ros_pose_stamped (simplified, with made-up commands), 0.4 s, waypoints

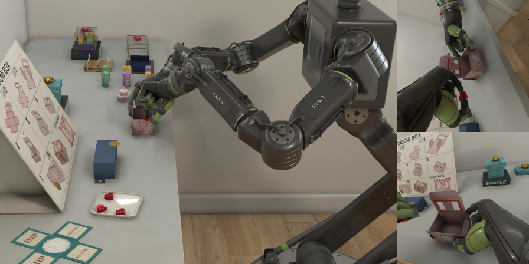R 562 -31 857, 7 76 -64, 100 -9 1, 31, tips 15 20 124, 15 88 125, 6 45 63, -10 43 56, -22 42 51. L 562 108 892, 54 13 -83, -31 95 -5, 7, tips 18 -31 106, 18 -62 108, 7 -44 64, -10 -42 58, -22 -41 52. Base. Camera 570 1713 1576, -8 -91 -41, -100 8 4
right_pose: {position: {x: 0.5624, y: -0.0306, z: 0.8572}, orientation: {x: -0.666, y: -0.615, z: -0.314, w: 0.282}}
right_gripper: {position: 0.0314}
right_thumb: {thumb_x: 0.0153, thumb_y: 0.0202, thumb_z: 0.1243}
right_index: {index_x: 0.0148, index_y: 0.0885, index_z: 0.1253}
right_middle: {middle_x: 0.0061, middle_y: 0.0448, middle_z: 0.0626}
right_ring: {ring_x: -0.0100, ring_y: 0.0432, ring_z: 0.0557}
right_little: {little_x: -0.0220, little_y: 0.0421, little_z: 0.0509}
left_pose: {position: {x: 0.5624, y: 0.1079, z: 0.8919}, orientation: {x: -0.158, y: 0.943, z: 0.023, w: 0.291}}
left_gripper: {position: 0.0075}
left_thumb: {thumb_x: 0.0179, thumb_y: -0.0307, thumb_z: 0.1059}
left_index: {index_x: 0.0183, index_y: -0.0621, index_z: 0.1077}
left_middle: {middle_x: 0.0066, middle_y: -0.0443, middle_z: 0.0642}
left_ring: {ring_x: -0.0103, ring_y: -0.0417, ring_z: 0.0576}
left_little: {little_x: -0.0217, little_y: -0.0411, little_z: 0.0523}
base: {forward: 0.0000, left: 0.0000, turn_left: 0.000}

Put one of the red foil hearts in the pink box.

right_pose: {position: {x: 0.5624, y: -0.0306, z: 0.8569}, orientation: {x: -0.667, y: -0.614, z: -0.314, w: 0.283}}
right_gripper: {position: 0.0165}
right_thumb: {thumb_x: 0.0160, thumb_y: 0.0298, thumb_z: 0.1228}
right_index: {index_x: 0.0155, index_y: 0.0791, index_z: 0.1258}
right_middle: {middle_x: 0.0060, middle_y: 0.0449, middle_z: 0.0634}
right_ring: {ring_x: -0.0101, ring_y: 0.0435, ring_z: 0.0555}
right_little: {little_x: -0.0216, little_y: 0.0421, little_z: 0.0510}
left_pose: {position: {x: 0.5658, y: 0.0516, z: 0.8855}, orientation: {x: -0.026, y: 0.947, z: 0.007, w: 0.319}}
left_gripper: {position: 0.0037}
left_thumb: {thumb_x: 0.0179, thumb_y: -0.0320, thumb_z: 0.1045}
left_index: {index_x: 0.0189, index_y: -0.0581, index_z: 0.1062}
left_middle: {middle_x: 0.0066, middle_y: -0.0444, middle_z: 0.0642}
left_ring: {ring_x: -0.0105, ring_y: -0.0416, ring_z: 0.0575}
left_little: {little_x: -0.0214, little_y: -0.0412, little_z: 0.0522}
base: {forward: 0.0001, left: 0.0000, turn_left: 0.000}
